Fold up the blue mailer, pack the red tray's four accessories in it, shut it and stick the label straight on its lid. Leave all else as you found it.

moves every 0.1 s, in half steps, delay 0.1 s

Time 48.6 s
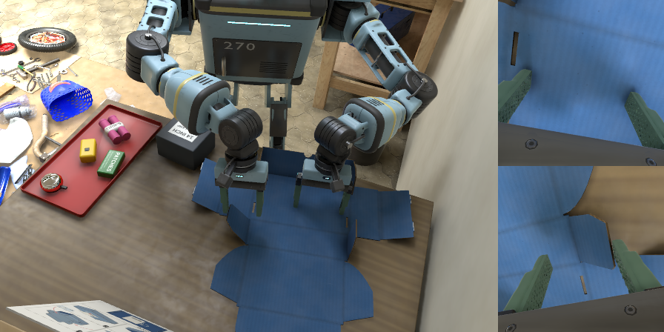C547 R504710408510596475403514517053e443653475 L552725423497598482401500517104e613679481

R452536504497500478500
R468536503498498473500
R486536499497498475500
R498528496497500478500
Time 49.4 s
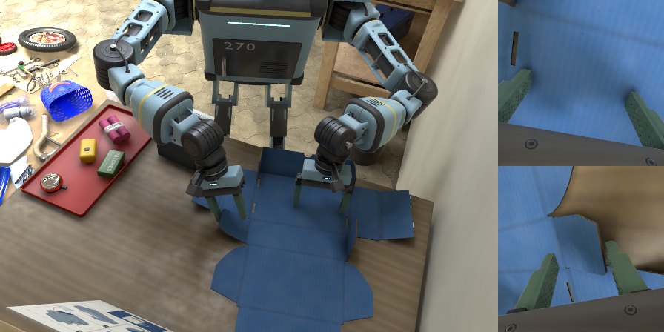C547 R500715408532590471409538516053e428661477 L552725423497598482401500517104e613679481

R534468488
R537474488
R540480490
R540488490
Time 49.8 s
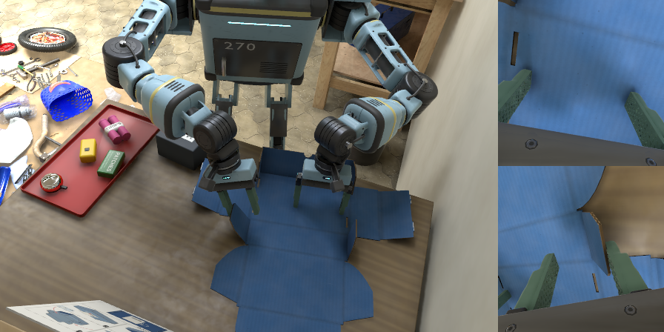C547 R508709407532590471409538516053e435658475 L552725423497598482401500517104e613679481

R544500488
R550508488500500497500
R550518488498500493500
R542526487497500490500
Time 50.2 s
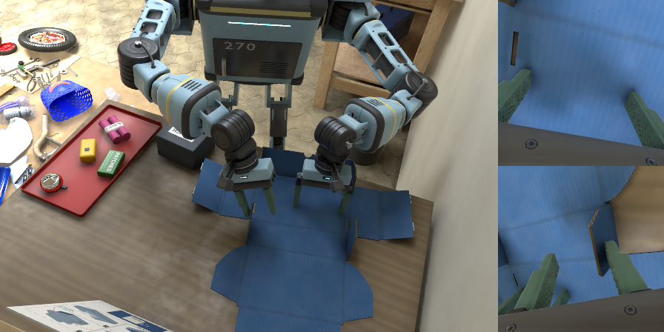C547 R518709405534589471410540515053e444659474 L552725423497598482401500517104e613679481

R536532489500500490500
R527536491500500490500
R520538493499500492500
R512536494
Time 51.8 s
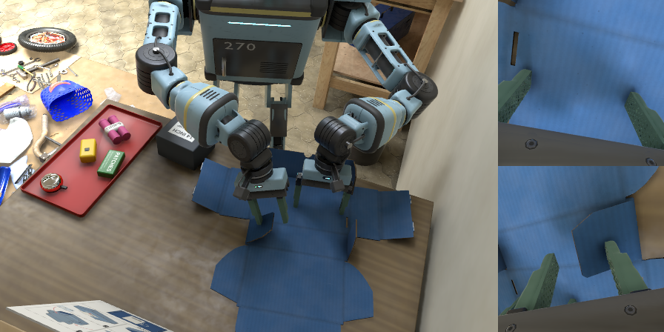C547 R520712405525593473406530516049e453658474 L552725423497598482401500517104e613679481

R456500489507500530500
R454506485510500530495
R459508484509500524500
R471508485507500518495
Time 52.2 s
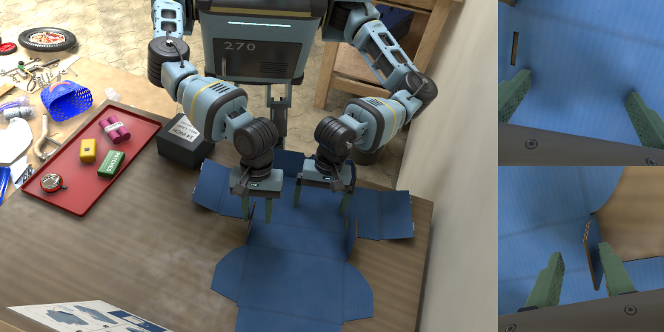C547 R510712403501598479402505517039e462656475 L552725423497598482401500517104e613679481

R483506489504500511500
R495506494502500504496
R501504496
R501504496500500500495
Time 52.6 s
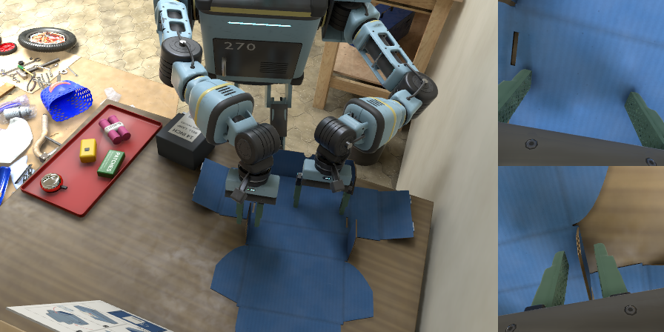C547 R507712402497598481401500517030e465656475 L552725423497598482401500517104e613679481

hold
R501504496500500500495
hold
R498504496500500500495
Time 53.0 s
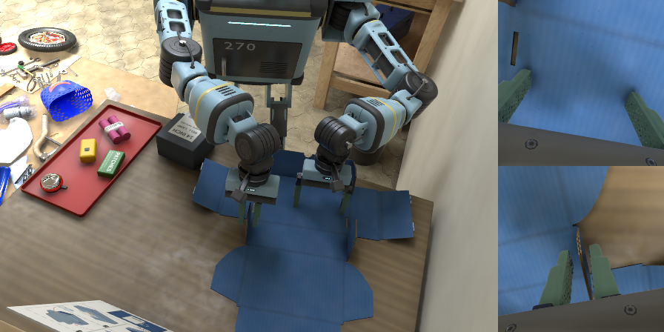C547 R507713402497598481401500517020e465656475 L552725423497598482401500517104e613679481

hold
R501502496500500500495
hold
R502504497502500501497
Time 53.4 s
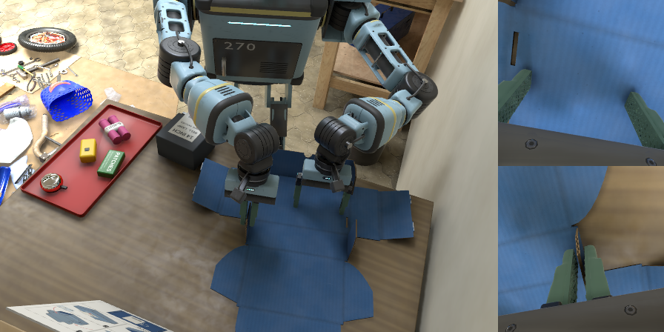C547 R507712402497598480401500517010e464656475 L552725423497598482401500517104e613679481

hold
R501504496500500500497
hold
hold
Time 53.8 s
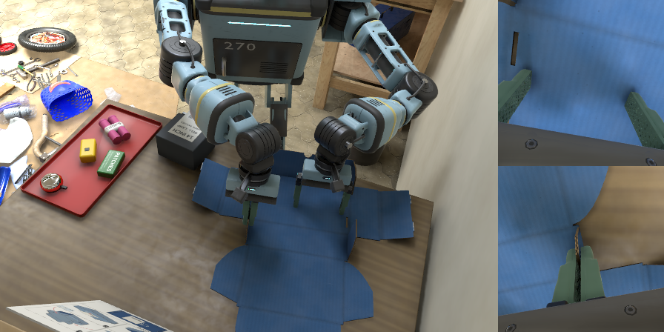C547 R507712402497598481401500517003e464656475 L552725423497598482401500517104e613679481

R499504494500500500505
hold
R498506493
R498508489
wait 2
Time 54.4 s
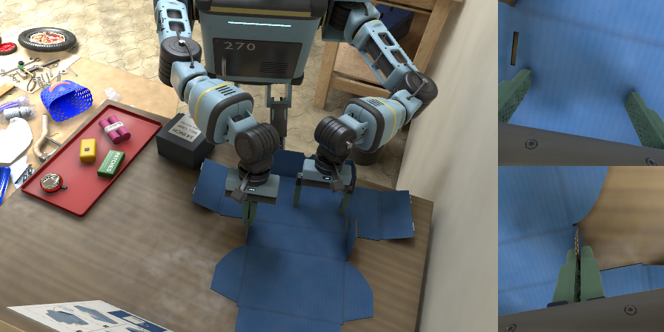C547 R507712402497598481401500517003e465657475 L552725423497598482401500517104e613679481

R499504494
R499500502497502500500
R502494514493502502500
R505488526492500501500
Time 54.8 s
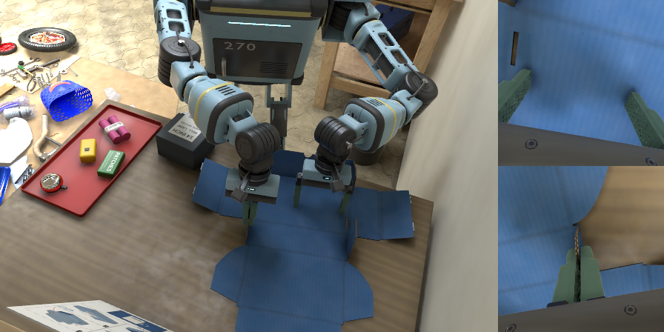C547 R507712403496598478402500518003e460655475 L552725423497598482401500517104e613679481

R508488539492500501500e451470498
R509490547492500501500e458468498
R513498552493500502500
R512506554493498502500
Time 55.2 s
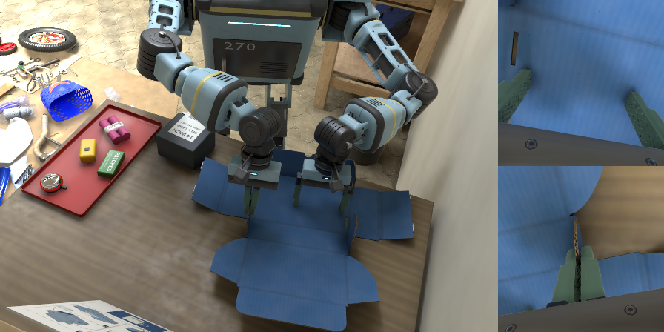C547 R508709411495595469402500518003e450649475 L552725424497598482402500518104e613679481

R512516554492498501500
R511526551492498501500
R512534544493498502500
R511538536496500502500
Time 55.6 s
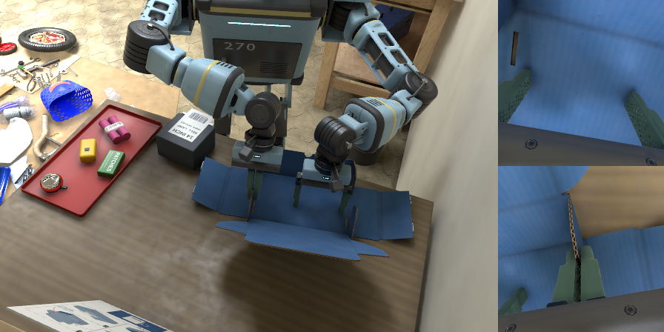C547 R510711422493590457402501518003e446646475 L552725424497598482402500518104e613679481

R508542529497498500500
R507542520497498500500
R504532511
hold
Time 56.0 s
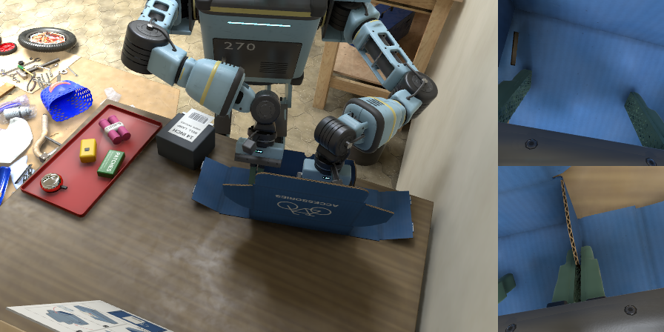C547 R511716427492588453402500518003e445648475 L552725424496598482402500518104e613679481

hold
hold
R501514496503500500490 L502508501
L502476504e504482498
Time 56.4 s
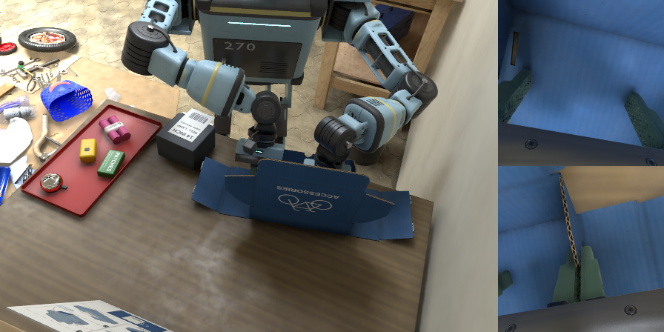C547 R511717427492588454402500518003e445648475 L552725424497598482402500518104e613679481

R501512496 L502432507e506462495
L502400507500498500500e505452494
L507402510502486501500e504456495
L516418509503468502500e505460496
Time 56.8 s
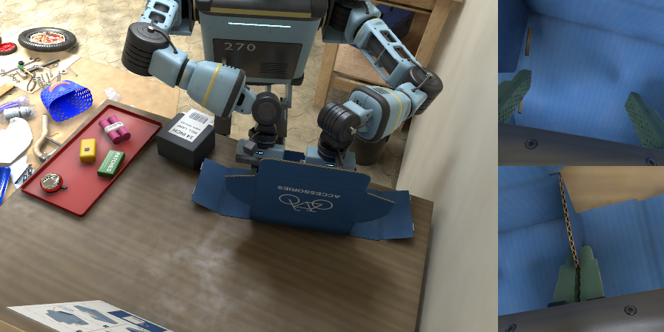C547 R512717426492588454402500518003e446648475 L553710425497598483401500515104e614670480

L526450509506450505500
L530480510506438505500
L532494507508434503500e515480507
L531502506509434504503e517478508
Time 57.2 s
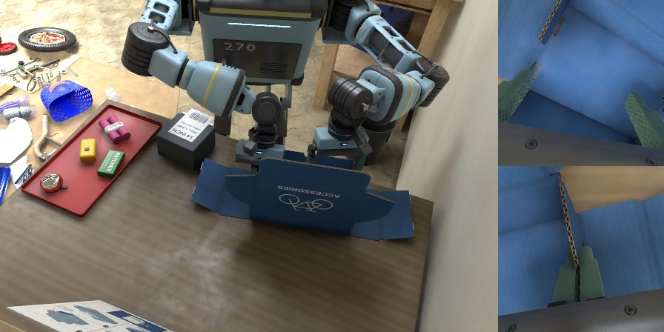C547 R512717427492588454402500518003e446648475 L559700428500599486403497475104e617665481

L531502506508432506500
L531504509506432505500e516498509
L531504509506432505500e517496511
L532502507506432505500e519492512
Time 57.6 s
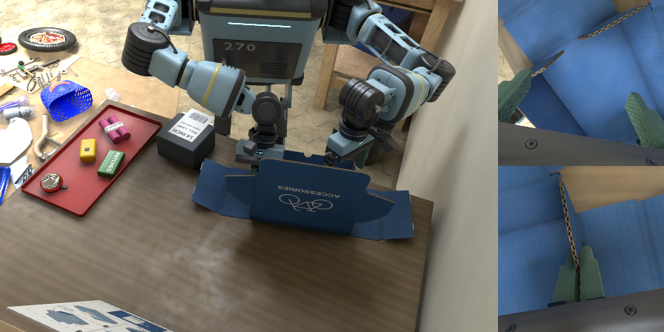C547 R512717426492588454402500518003e446647475 L566700430502600493433496426105e620664483

L532504507509434504500e519494512
L531506506508436503503e516498509
L524520495505448504500
L513532483503462502495
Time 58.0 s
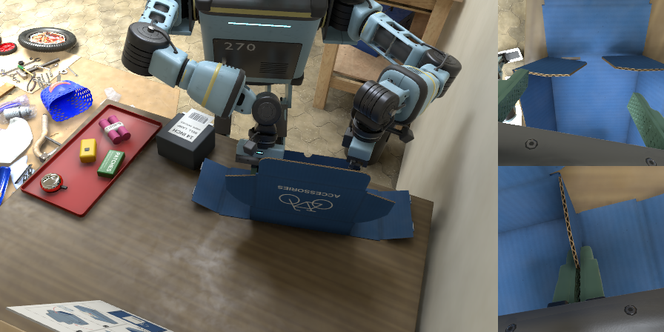C547 R512717427492588453402500518003e446648475 L572701431501600499470499405110e624664485

L505530474503480502500
L497520470502494501486
L495516476
L497516485498500499488
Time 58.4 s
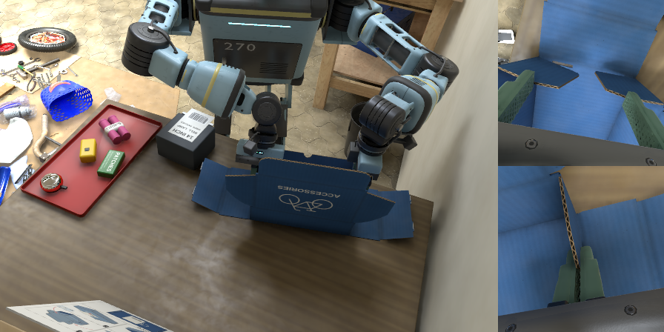C547 R512717427492588453402500518003e446648475 L573706425499600501483500401091e621665483

R502516501 L498518493
R502520504 L497516498500502500490
R501524506 L497518500
R500522503506498499513 L497516500
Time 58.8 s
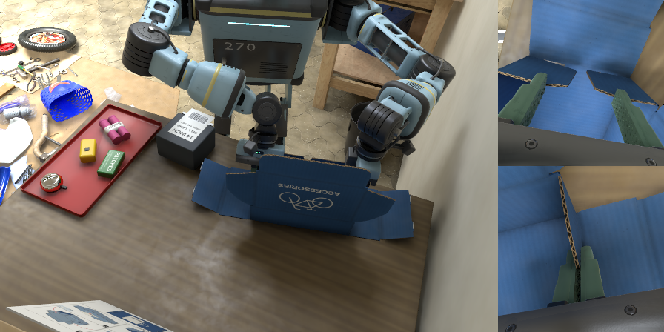C547 R512718427492588453402500518003e446648475 L572708424500600500483500401069e620666483

R500522503 L497518500
L497520500
R501502498503500500500 L499522502
hold
